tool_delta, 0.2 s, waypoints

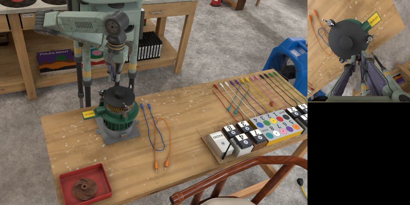R -69 736 909, 0 100 0, -97 0 26, 13. Base. Camera 998, 9 69 72, 99 -13 0

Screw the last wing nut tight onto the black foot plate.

R474447496501499502497 B500500500
